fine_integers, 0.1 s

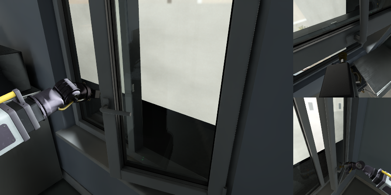R 699 -130 1183, 90 7 -42, -42 -1 -91, 40. Camera 49 -619 1528, 84 35 -42, 38 -93 -2
69921,-13031,118285,-15517,14639,-9174,4000

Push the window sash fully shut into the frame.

72695,-13437,117678,-14703,14180,-9947,4000
